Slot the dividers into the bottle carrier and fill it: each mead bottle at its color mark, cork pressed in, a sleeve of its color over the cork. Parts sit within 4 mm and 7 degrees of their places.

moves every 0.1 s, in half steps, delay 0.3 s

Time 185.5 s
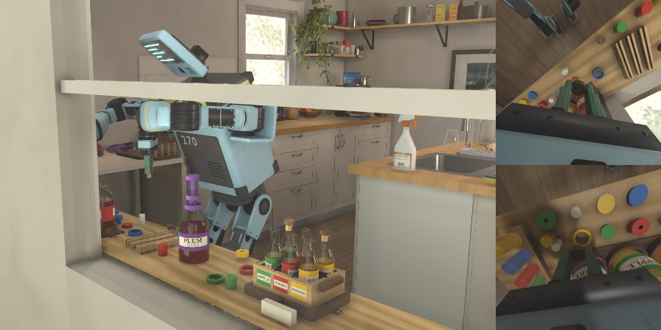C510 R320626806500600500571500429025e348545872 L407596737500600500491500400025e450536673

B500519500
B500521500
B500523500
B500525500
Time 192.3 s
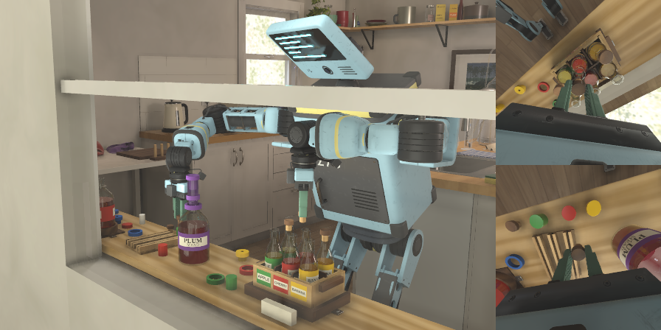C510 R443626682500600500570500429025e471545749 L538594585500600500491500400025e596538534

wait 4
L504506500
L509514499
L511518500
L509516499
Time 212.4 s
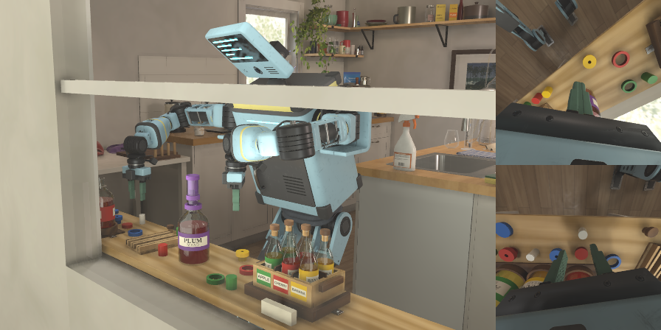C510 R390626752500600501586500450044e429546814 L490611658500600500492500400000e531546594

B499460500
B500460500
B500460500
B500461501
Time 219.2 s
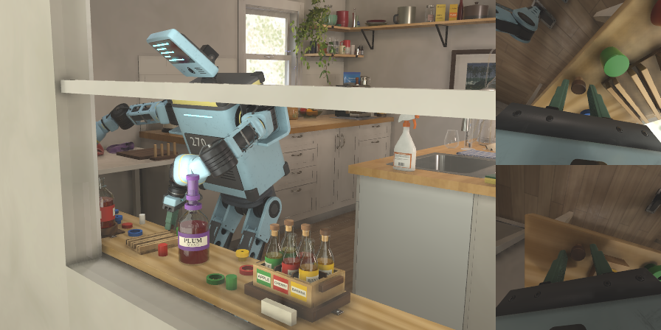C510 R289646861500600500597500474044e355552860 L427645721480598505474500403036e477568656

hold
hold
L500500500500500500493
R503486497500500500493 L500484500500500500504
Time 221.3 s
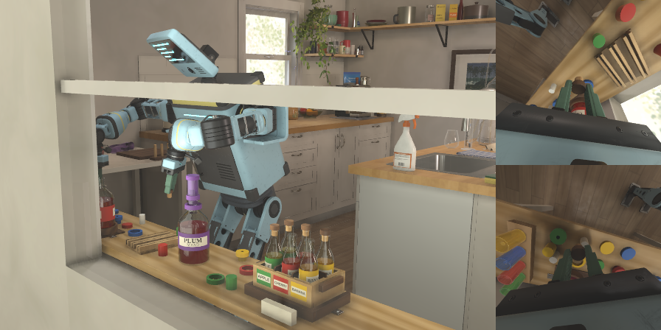C510 R331625819500600500597501474025e373543880 L428611721480598505474499404025e477547652

R511502466
R504500484
hold
R500500500
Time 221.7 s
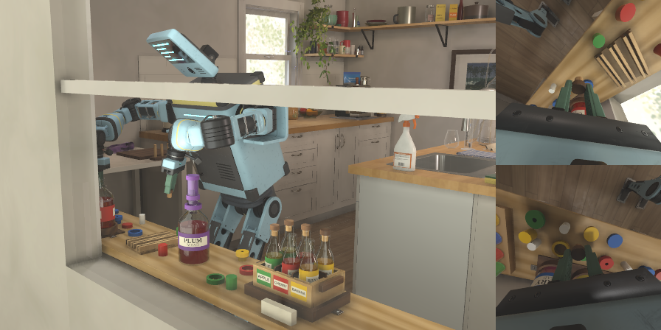C510 R336626805500600501597500474025e363545871 L428611720480598505474499404025e477547652

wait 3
B500502500
B500504500
B500506500
B500509500
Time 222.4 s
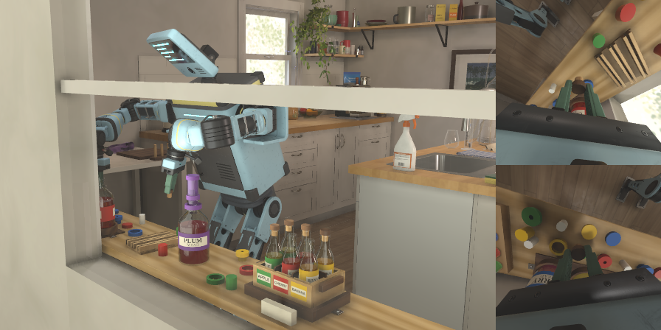C510 R337626804500600501597500474025e363545871 L428611720480598505474499404025e477547652

B500511500
B500513500
B500515500
B500518500
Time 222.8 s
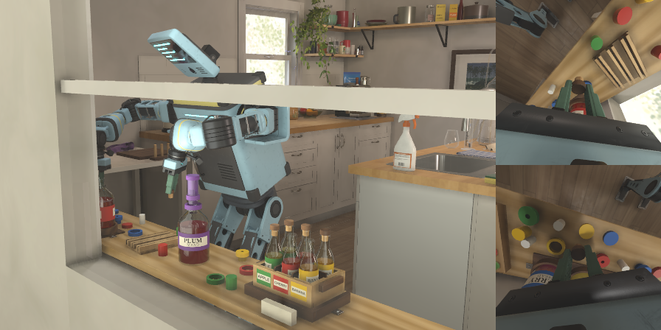C510 R338626802500600500597500474025e365545869 L429611719480598505474499404025e479547650

B500520500
B499521500
B499523500
B500525499
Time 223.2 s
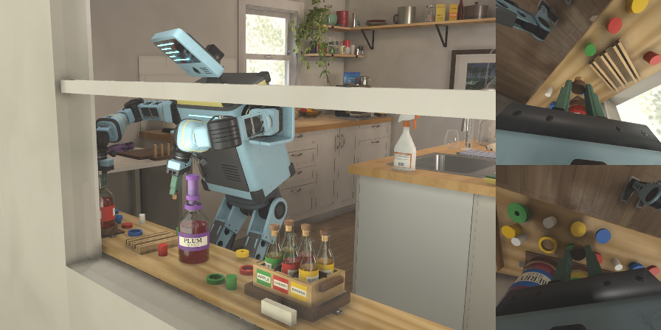C510 R344626797500600500597500474025e371545863 L435611714480598505474499404025e485547644

B500527499
B500528500
B500530500
B500531500
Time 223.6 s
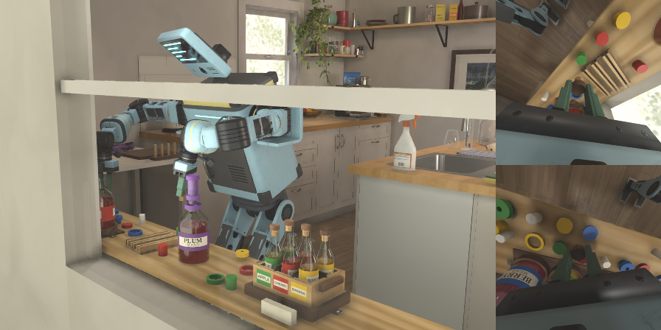C510 R350626791500600500597500474025e377545858 L441611708480598505473499404025e490547639

B499533500
B499534500
B500536500
B500537500
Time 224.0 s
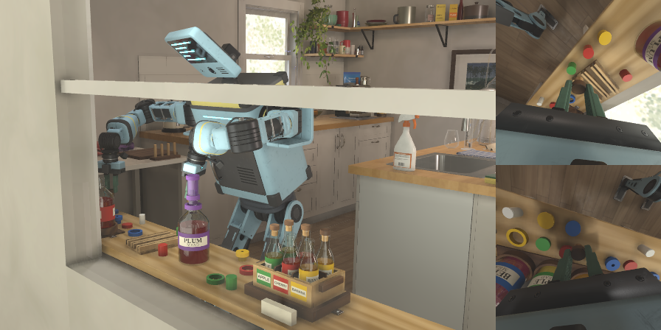C510 R359626782500600501597500474025e386545849 L450611699480598505473499404025e499547630

B500537500
B500538499
B500539499
B499540500
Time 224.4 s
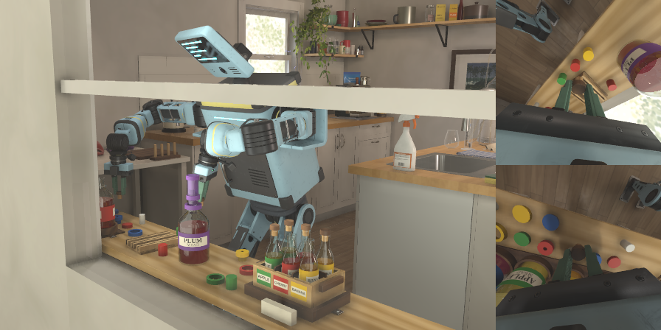C510 R370626772500600501597500474025e397545839 L461611688480598505473499404025e510547619

B499540500
B499541500
B500541500
B500541500
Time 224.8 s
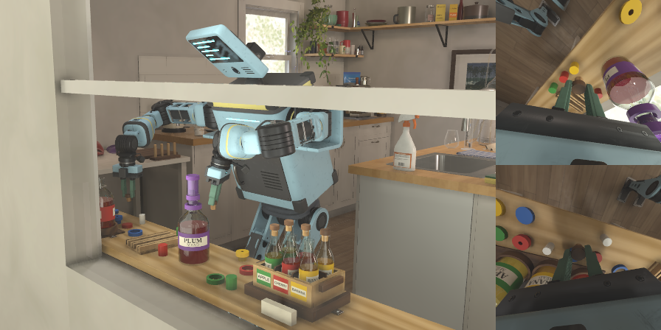C510 R382626760500600501596500474025e409545827 L473611676480598505473499404025e522547607

B500541499
B500541499
B499540500
B499540500
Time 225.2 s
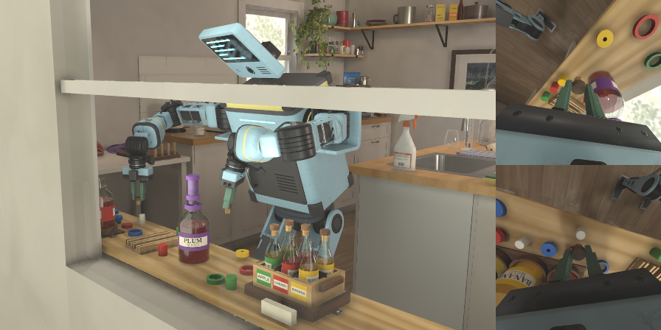C510 R396626746500600501596500474025e425545812 L487611662480598505473500404025e538547592

B500540500
B500540500
B500539500
B500537500
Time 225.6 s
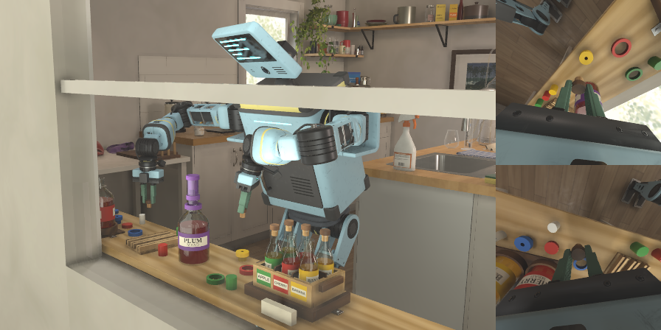C510 R407626736500600501596500474025e434545803 L498611652480598505473500404025e547547583

B499537499
B499536499
B500535500
B500533500
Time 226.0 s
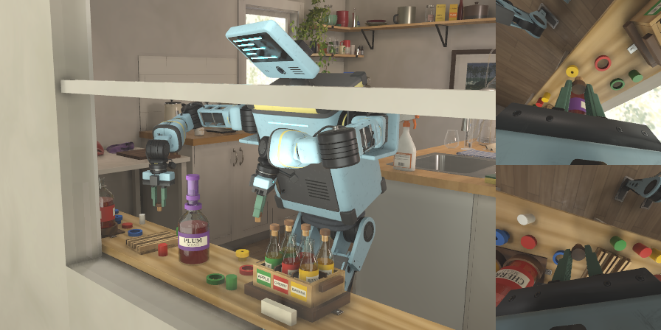C510 R421626723500600501596500474025e449545788 L511611639480598505473500404025e562547568

B500532500
B500531500
B499529500
B499527500
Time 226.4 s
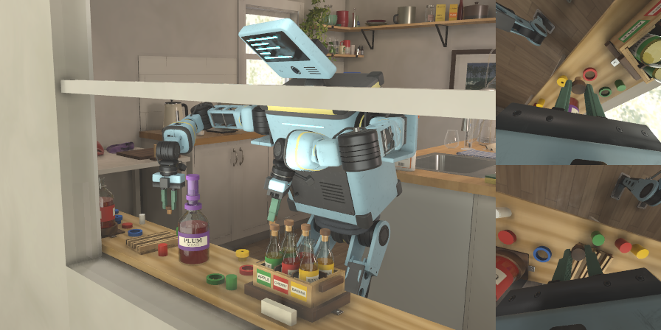C510 R430626714500600501596500473025e457545781 L521611629480598505473500404025e570547561

B500525500
B500523500
B500522500
B500520500
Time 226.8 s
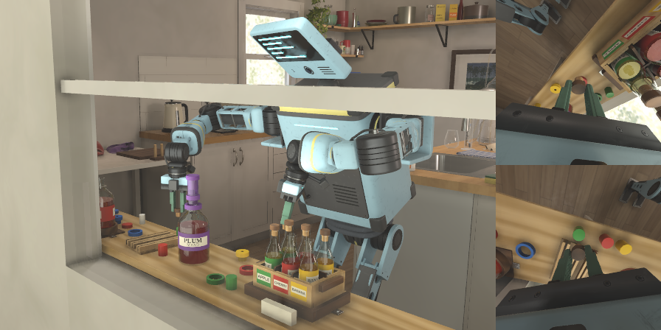C510 R439626705500600501596500473025e466545772 L530611621480598505473500404025e579547552

B500518499
B500516499
B500514500
B500512500
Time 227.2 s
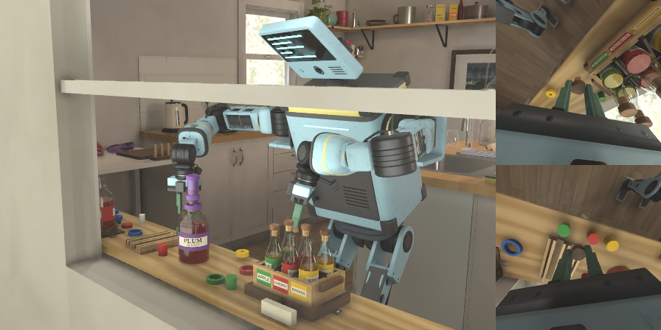C510 R446626698500600501596500473025e473545765 L536611614480598505473500404025e585547545

B500509500
B500507500
B500505500
hold
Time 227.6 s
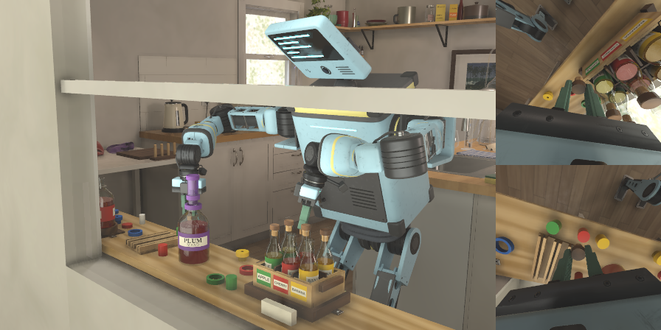C510 R450626694500600501596500473025e477545761 L541611610480598505473500404025e590547541

hold
hold
R523500475 L494468487500498500500
R550500449 L488436470500496500500
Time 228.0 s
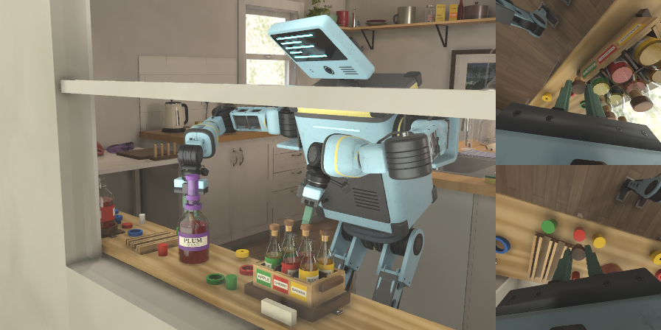C510 R452626692500600501596500473025e479545759 L542611608480598505473500404025e591547539

R569500428 L480418451500494500500
R574502420 L475420439500490500500
R574502420 L469434421500488500500
R570500426 L463456408500488500500
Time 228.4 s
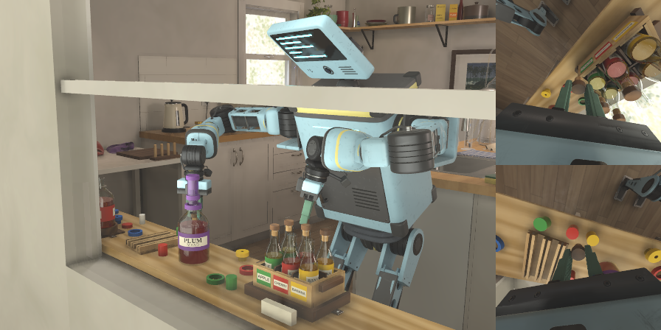C510 R457626687500600500596500473025e477545757 L541604605479598505474499403025e593543538

R558500441e468510440 L460484405501486498500
R541500456e476506452 L462506410500486500500
R520500478e488502476 L473524431498490499500
L484530457498494499500
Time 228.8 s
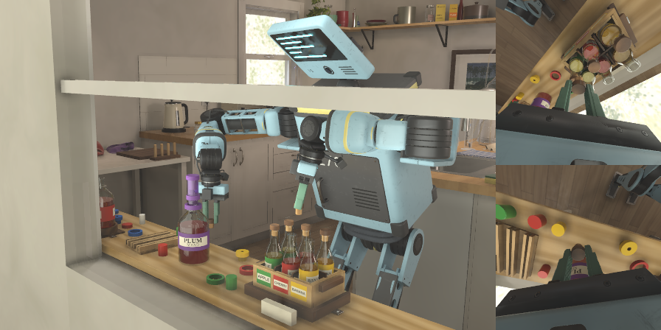C510 R472626671500600501596501473025e468549744 L534590589479598504482500402025e602536535

R500500500 L492520482
R500500500 L498506495
hold
hold
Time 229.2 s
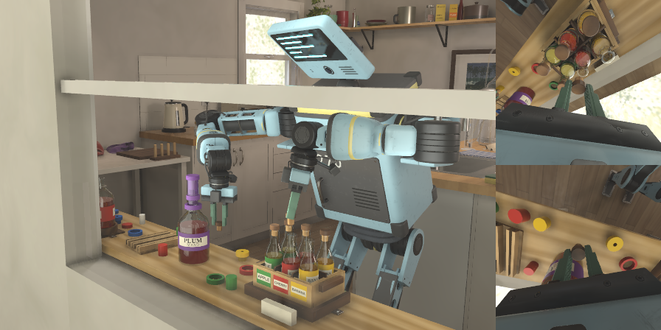C510 R478626665500600501596501473025e465550738 L528593574480598502489500401025e605538534

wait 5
L502508501
L504516501
L504518500
L504518500
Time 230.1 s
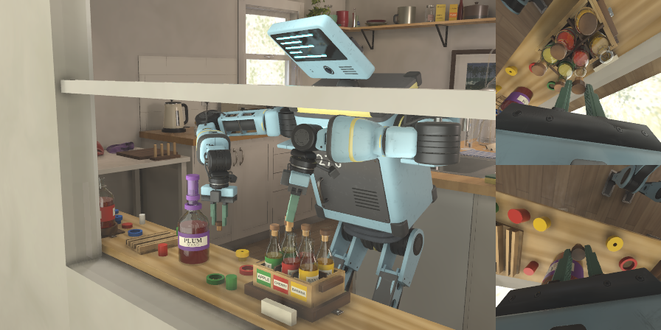C510 R478626665500600501596500473025e465550737 L528594574480598502490500401025e605539533

L504522500
L502524501
L502526501
L500524500
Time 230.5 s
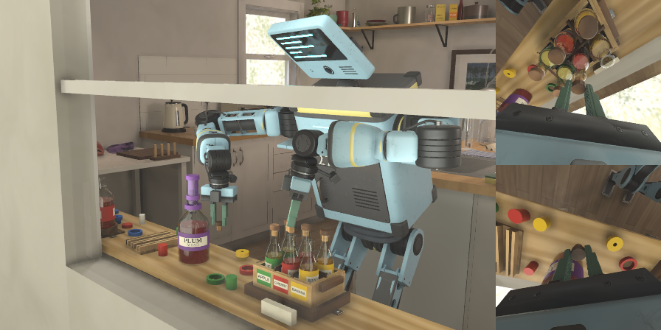C510 R478626665500600501596500473025e465550737 L529598574480598502490500401025e606541533

L500514500
hold
hold
hold
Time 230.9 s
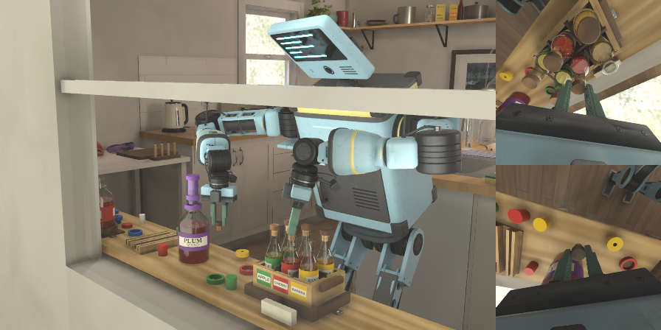C510 R478626665500600501596500473025e465550737 L529603574480598502490500401025e606544533

hold
L500500500
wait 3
L500500500500500500511
L500502500
hold
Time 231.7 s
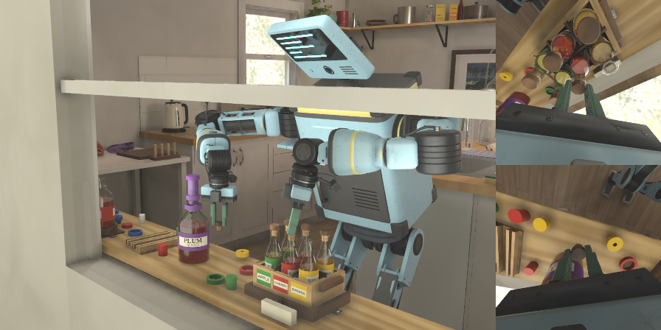C510 R478626665500600501596500473025e465550737 L529603574480598502490500401025e606544533

hold
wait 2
R509494493 L502486501
R528482472 L508458501
R549468451 L520432497
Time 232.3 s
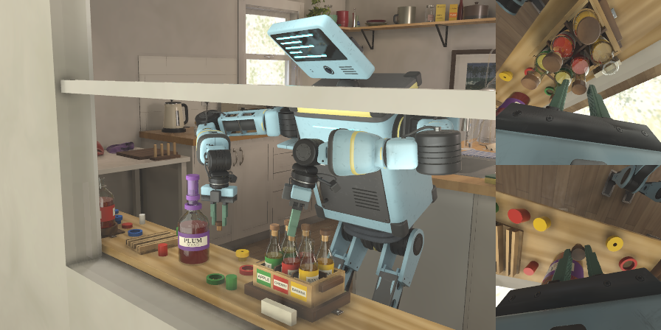C510 R478626665500600501596500473025e465550737 L529603574480598502490500401036e606544533

R564460435 L543418493501500498500
R571454429501500498500 L566420491500500496500
R572452425e476490392 L583428492500500494500
R568452426e484484386 L592440491500500494500
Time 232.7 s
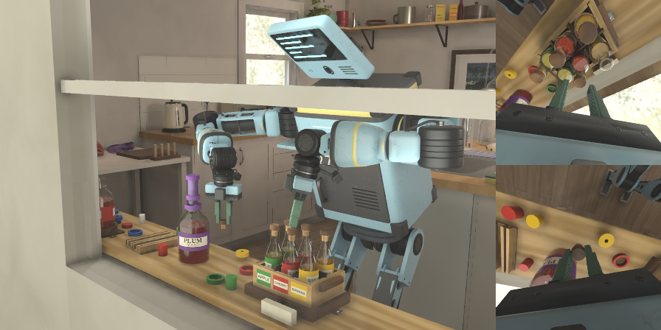C510 R485621658499600501596501473025e461550726 L532593574480598502490500401036e610538532

R567452423e491486385 L596444490499500491500
R566454420e501484382 L596446490499500491500
R562454419498500499500 L592450491501500492500
R558452418 L580454493500500494500
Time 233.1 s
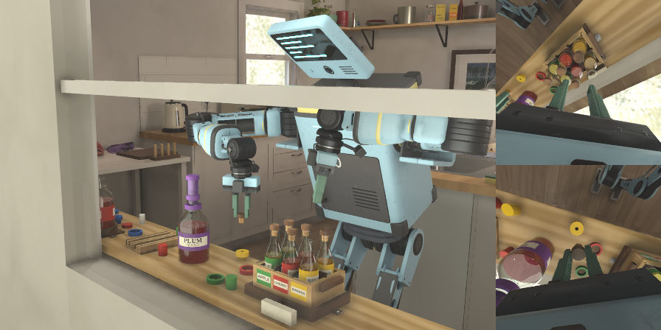C510 R498612644500600501596501473025e457549708 L548580572483599502490500401036e622532531

R556452417 L562464494500500496500
R553454413501500498500 L542478497500500496500
R550454410e537472405 L520490497
R547458409e544470410
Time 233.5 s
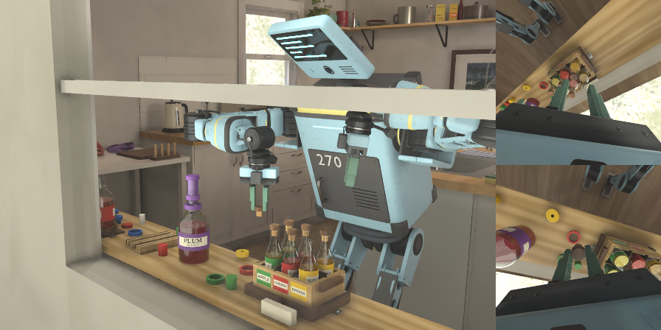C510 R511602627500600500596501473025e459545683 L567569570488599501489500401036e639528532

R544466405 Le500494500
R542474403
R541484400
R540496398
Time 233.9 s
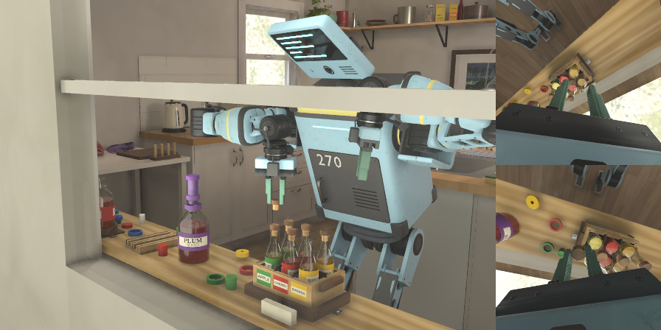C510 R522592605500600501596500473025e470538657 L572566570490599501489500401036e644528533

R537500394
R534506397
R529518404
R523528419498500499500
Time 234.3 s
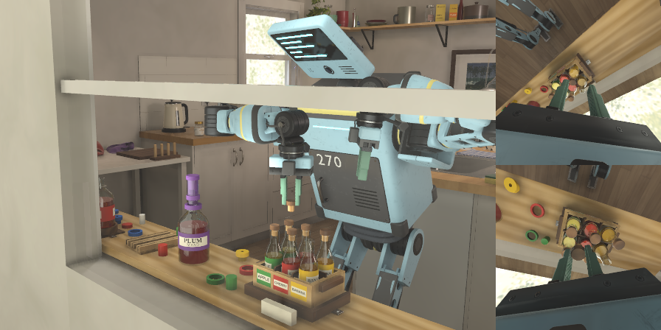C510 R531588583500600501596501473025e485538640 L572566570490599501489500401036e644527533

R516534442
R507530466
R501518486
hold
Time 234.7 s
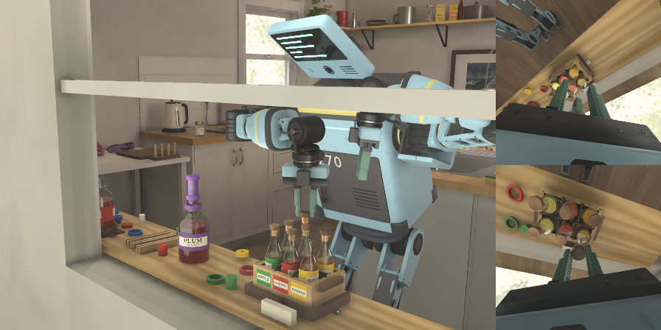C510 R537592564500600501596500473025e500541630 L572566570490599501489500401036e644527533

hold
hold
hold
hold
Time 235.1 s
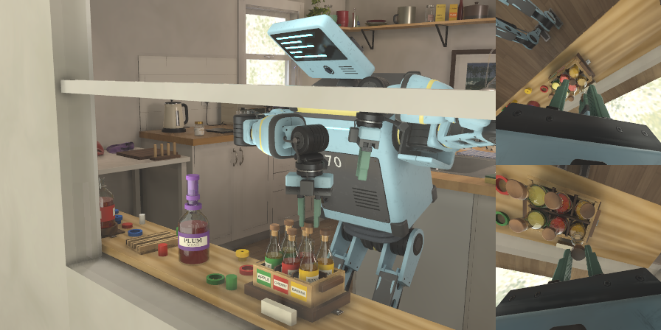C510 R538595561500600500596500473025e502542629 L572566570490599501489500401036e644527533

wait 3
R501508503e497496503
R502514507
R502516507
R502518507
R500520504
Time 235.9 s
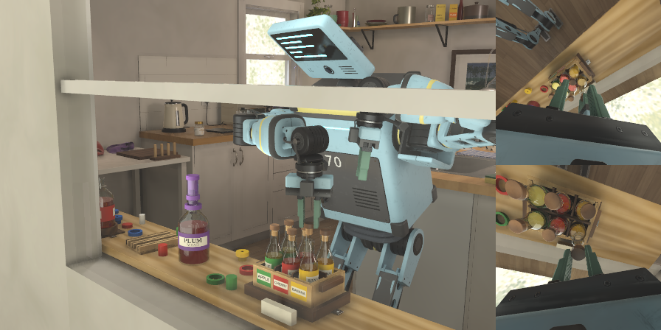C510 R538596562500600500596500473025e501542629 L572566570490599501489500401036e644527533

R499524502
R500526500
R501524498
R500512500
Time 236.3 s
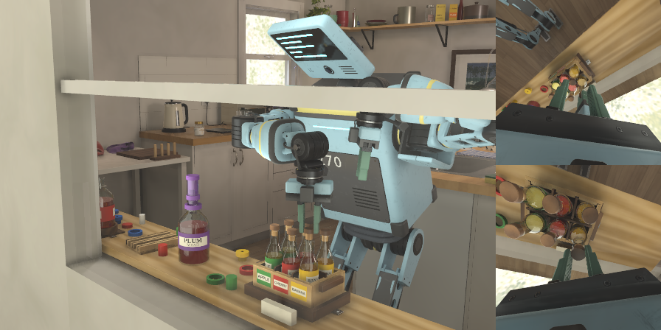C510 R538601563500600500596500473025e500544629 L572566570490599501489500401036e644527533

R500504500
hold
hold
hold
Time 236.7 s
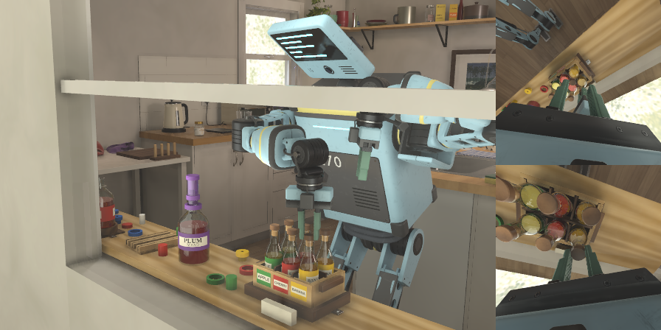C510 R538604563500600500596500473025e501546629 L572566570490599501489500401036e644527533

R500502500500500500523 L500500500500500500464
hold
hold
hold
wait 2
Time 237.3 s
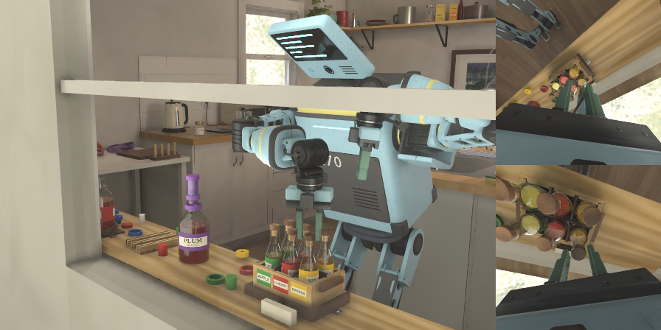C510 R538604563500600500596500473040e501546629 L572566570490599501489500401017e644527533

hold
R500498500
R499482504
R496454511
R490436531
R484438558503502499500e449462532
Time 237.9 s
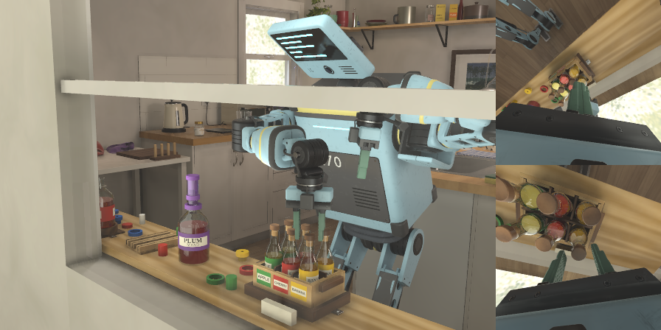C510 R538604563500600500596500473048e501546629 L572566570490599501489500401000e644527533

R477458581505504498500 L486510499501496498500
R473482597507504498500 L460526493500494496500
R470502604507504498500 L435544485500492496500
R467512605507504498500 L420554484498488493500e419510492
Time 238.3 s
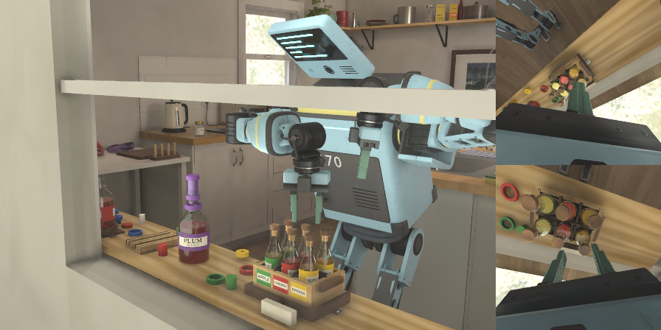C510 R536593569500600501596500472048e494540633 L573566570489599501489500401000e644527533

R470514604505504498500 L415560482498486493500e415508497
R472514605505504498500 L414560484498488493500
R473516601507504498500 L420564484500488494500
R473516597507504498500e456506569 L429570485500490496500
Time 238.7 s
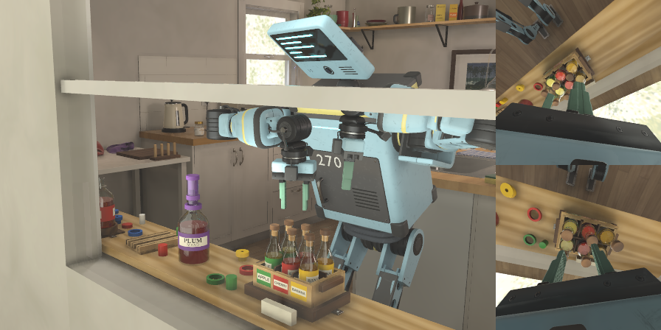C510 R530592591501600505595500469048e479540646 L560574567494600501496500400000e631529531

R477512581505504498500e466502560 L447564488499492497500
R482508562504502500500 L466552493499494497500
R491506539504502500500 L481534495
R498502516 L493514497
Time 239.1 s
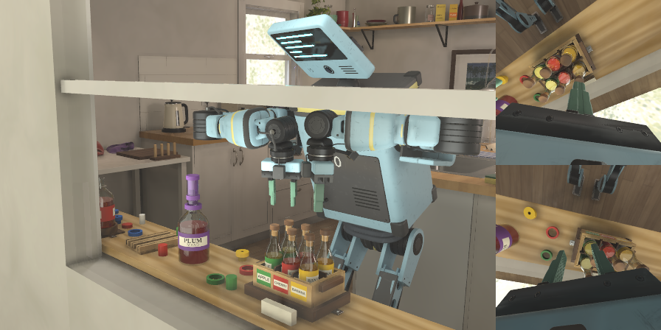C510 R524595613503600508594500467048e468542661 L543588564499600500505500400000e614534532

hold
hold
L500500500
hold
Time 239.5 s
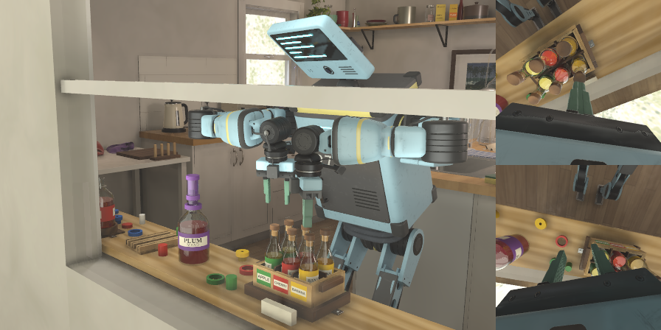C510 R522596622504599510594500465048e464542668 L538596563500600500507500400000e609538533

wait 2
L506516500
L511530500
L509532499
L503524499
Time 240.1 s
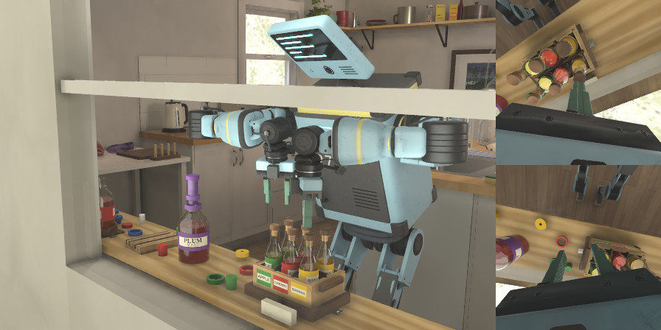C510 R522596622504599510594500465048e464542668 L538596563500600500507500400000e609538532

L502522501
L502530501
R498502499 L501538498
L501544498
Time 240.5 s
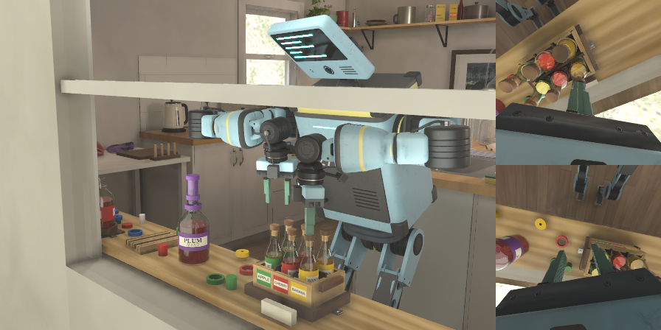C510 R522596622504599510594500465048e464542668 L540600563500600500507500400000e610541532

L503546499
hold
hold
hold
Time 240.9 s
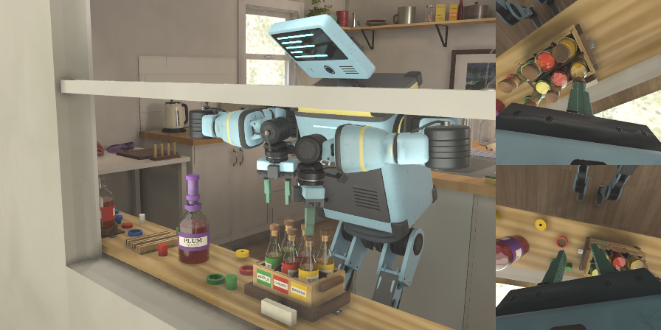C510 R523596622504599510594500465048e464542668 L540601563499600499507499400000e610541532

hold
L503514499
L499486502e497484501
L477476521
L456476545
L451496554
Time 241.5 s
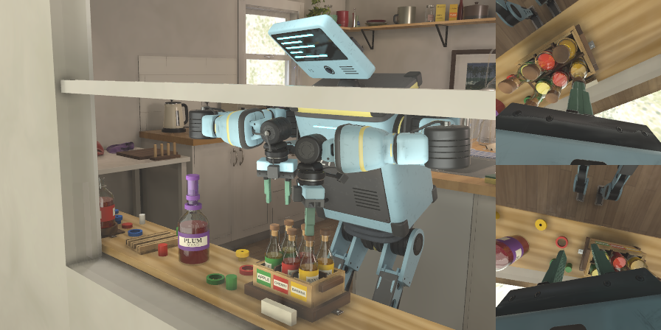C510 R522596622504599510594500465048e464542668 L540601563500600499507499400000e610541532

L456512545
L473524526
L490530509
L502534501
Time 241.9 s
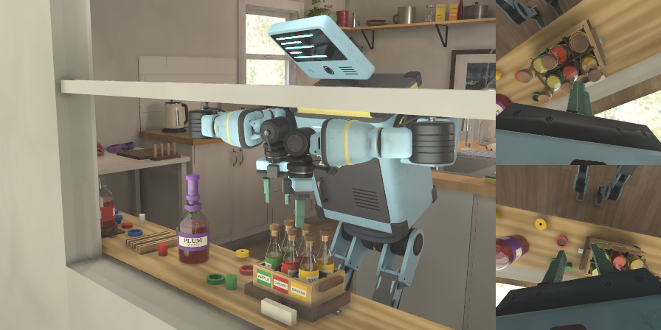C510 R522596622504599510594500465048e464542668 L531598571500600500507500400000e598539536

L502542501
L503544499
hold
hold
